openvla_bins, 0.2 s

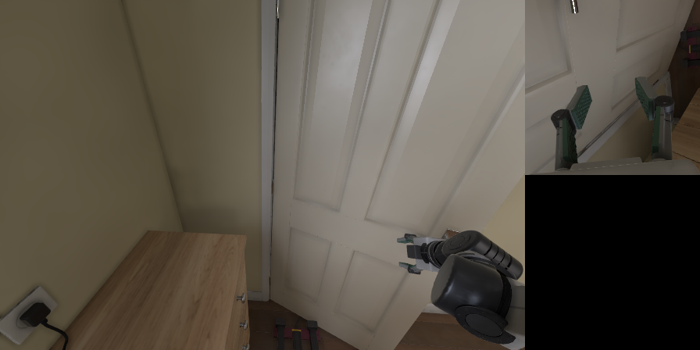R 439 242 582, 14 35 93, -15 93 -33, 58. Base. Head -14 28. Camera 1569, 0 -88 -47

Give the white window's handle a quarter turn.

128 128 128 128 128 128 117 90 140 148 128 128
